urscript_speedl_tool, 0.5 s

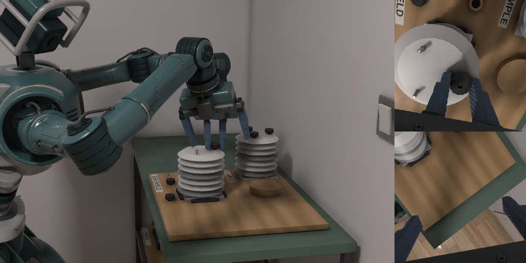R 50 341 1270, 26 92 30, 95 -20 -23, 110. L 47 428 1509, 0 100 0, 98 0 20, 26. Base. Camera 582, 0 25 97, 100 0 0

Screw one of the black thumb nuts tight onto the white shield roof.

speedl(in_tool([0.000, 0.000, 0.000, 0.00, 0.00, 0.00]), a=5) # right
rq_move(0) # right
speedl(in_tool([0.000, 0.000, 0.000, 0.00, 0.00, 2.22]), a=5) # left
rq_move(228) # left
set_base([0.000, 0.000, 0.000])
